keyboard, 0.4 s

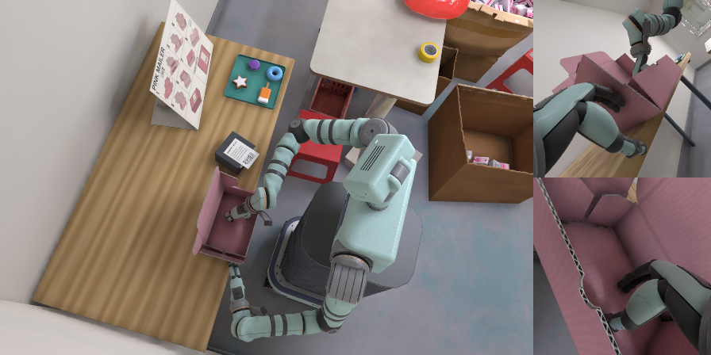R 27 1563 418, 5 100 1, -99 5 -15, 46, tips 13 10 104, 17 68 105, 4 69 105. L 15 1549 219, -16 70 70, 23 71 -67, 61, tips 13 -3 105, 18 -76 105, 4 -76 105. Base. Camera 2380, 8 93 35, 100 -8 0

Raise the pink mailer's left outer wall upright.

R> z3 index 1 0 0 L> a8 r21 w12 k9 e5
